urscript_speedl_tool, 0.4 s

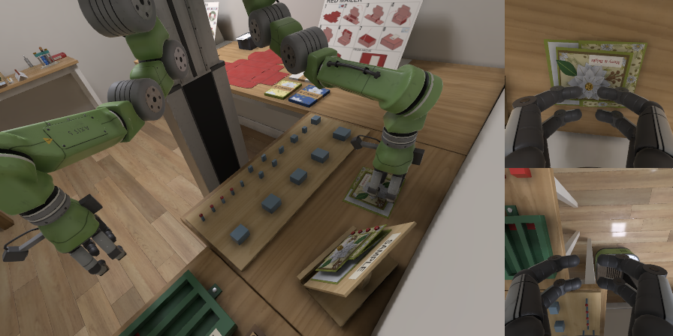R -367 401 242, 2 100 3, -71 0 70, 22, tips 18 -19 131, 18 19 130, -18 19 131, -18 -19 130. L 240 489 393, 3 100 -2, 61 0 80, 19, tips 19 18 131, 18 -17 131, -18 -17 131, -18 18 131. Base. Camera 1312, -12 67 73, 98 18 0

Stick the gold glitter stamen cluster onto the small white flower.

speedl(in_tool([0.000, 0.000, 0.000, 0.00, 0.00, 0.00]), a=5) # right
rq_move(211) # right
set_thumb([0.000, 0.000, 0.000]) # right
set_index([0.000, 0.000, 0.000]) # right
set_middle([0.000, 0.000, 0.000]) # right
set_ring([0.000, 0.000, 0.000]) # right
speedl(in_tool([0.001, 0.000, -0.001, 0.00, 0.00, 0.00]), a=5) # left
rq_move(235) # left
set_thumb([0.000, -0.012, -0.001]) # left
set_index([0.000, 0.015, 0.000]) # left
set_middle([0.000, 0.011, 0.000]) # left
set_ring([0.000, -0.013, 0.000]) # left
set_base([0.000, 0.000, 0.000])
